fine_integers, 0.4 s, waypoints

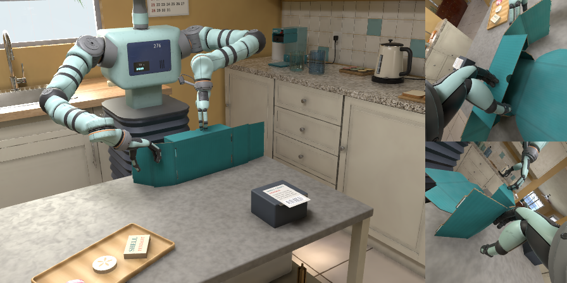R 505 -214 100, -2 25 -97, -5 97 25, 53, tips 13 7 105, 18 72 105, 4 72 105. L 433 32 175, -23 9 -97, -88 40 25, 53, tips 12 -6 105, 18 -72 105, 4 -71 105. Base. Camera 1636 -644 605, -81 48 -34, 52 85 -3
50454,-21443,10043,778,-31047,-3913,5276,1282,653,10455,1785,7200,10539,384,7178,10547,43313,3217,17462,16214,-25040,-3054,5294,1236,-627,10461,1793,-7213,10547,376,-7148,10547,0,0,0

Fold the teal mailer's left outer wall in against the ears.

47168,-19985,10612,929,-32096,-2620,5327,1284,637,10453,1848,7284,10535,385,7161,10544,43533,3479,16691,16262,-24937,-3225,6063,1221,-699,10466,1682,-7856,10522,281,-8049,10547,-1,-27,1
